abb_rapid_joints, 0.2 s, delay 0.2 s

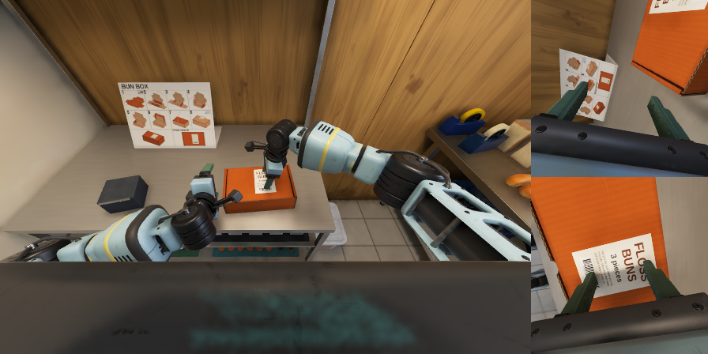R joints 81 11 -82 69 75 -75 -39, 532 -4 915, 6 21 -98, 99 8 8, 69. L joints 48 39 -71 132 -15 -93 -13, 447 164 998, 90 10 -42, -42 -3 -91, 90. Torso joints 507. Base. Head 0 50. Camera 104 0 1428, 64 0 -77, 0 -100 0
T_ROB_R: MoveAbsJ [81.0,11.5,-82.2,69.2,75.1,-74.7,-38.5], vmax, fine, tool0;
T_ROB_R: g_MoveTo 69.5;
T_ROB_L: MoveAbsJ [48.2,39.5,-70.5,132.4,-15.3,-93.0,-13.2], vmax, fine, tool0;
T_ROB_L: g_MoveTo 89.7;
Set_torso [506.9];
Set_base [0.0,0.0,0.0];
Set_head [-0.1,50.1];

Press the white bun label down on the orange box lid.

T_ROB_R: MoveAbsJ [82.9,15.1,-80.4,73.2,77.4,-78.1,-39.0], vmax, fine, tool0;
T_ROB_R: g_MoveTo 75.5;
T_ROB_L: MoveAbsJ [48.3,39.3,-70.5,132.5,-15.3,-93.2,-13.3], vmax, fine, tool0;
Set_head [0.1,50.0];
